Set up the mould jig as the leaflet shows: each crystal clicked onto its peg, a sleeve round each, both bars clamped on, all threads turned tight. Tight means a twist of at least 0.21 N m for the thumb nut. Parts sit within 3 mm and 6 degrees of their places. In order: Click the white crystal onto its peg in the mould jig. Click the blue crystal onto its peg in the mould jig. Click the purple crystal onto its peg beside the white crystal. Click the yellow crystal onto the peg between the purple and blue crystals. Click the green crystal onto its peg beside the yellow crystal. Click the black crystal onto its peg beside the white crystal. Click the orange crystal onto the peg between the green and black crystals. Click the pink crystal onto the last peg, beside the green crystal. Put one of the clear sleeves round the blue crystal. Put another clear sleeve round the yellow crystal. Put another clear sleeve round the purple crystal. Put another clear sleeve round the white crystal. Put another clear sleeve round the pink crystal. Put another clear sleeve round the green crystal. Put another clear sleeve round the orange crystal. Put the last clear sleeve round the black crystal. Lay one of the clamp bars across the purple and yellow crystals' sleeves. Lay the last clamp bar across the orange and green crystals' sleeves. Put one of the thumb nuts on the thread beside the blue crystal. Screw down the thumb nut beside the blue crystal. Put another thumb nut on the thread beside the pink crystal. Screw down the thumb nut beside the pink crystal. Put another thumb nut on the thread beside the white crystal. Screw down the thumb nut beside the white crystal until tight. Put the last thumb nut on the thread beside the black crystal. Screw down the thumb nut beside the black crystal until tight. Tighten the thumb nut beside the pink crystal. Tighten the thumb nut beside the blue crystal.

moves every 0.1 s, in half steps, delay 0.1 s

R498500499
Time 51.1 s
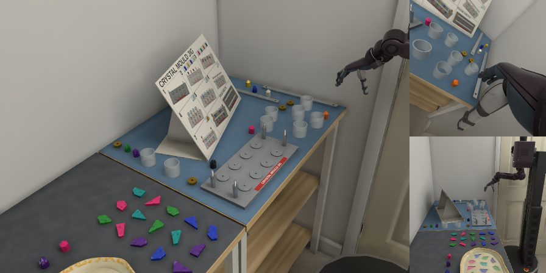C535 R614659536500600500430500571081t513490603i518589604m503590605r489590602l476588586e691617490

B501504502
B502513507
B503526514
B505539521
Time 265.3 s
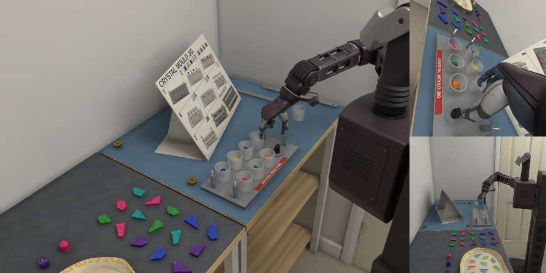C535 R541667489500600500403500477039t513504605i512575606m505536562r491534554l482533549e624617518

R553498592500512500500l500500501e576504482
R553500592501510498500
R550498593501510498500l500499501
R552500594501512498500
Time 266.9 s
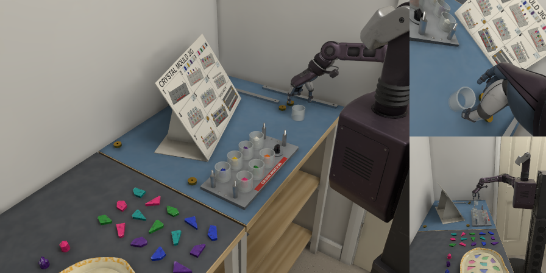C535 R574675546500600500400500502039t513504604i512575606m505536562r491534555l482532550e650624510

R499504497
R500514496
R500526496
R500534496
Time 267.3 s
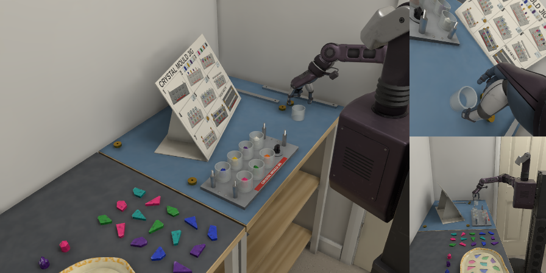C535 R574677546500600500400500502039t513504604i512575606m505536562r491534555l482532550e651624510

R499534497
R499528497
R499518497
R499508497
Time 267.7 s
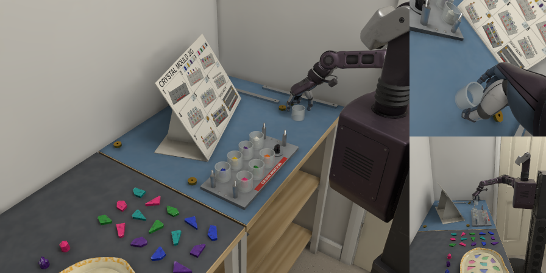C535 R574683546500600500400500502039t513504604i512575606m505536562r491534555l482532550e650627511

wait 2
Rt500504500i500496500
hold
Rt500504500
Rt500504500i500496500
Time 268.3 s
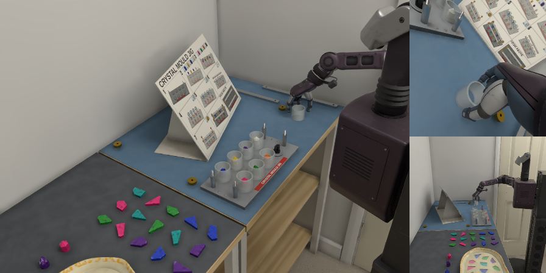C535 R574684546500600500400500502034t513507604i512571606m505536562r491534555l482532550e650627511

Rt500504500i500496500
Rt500504500i500496500
Rt500504500i500495500
Rt500499500i500500499
Rt500503500i500496500l500500499
Rt500509499i501492499m500500498r500500498l501500498
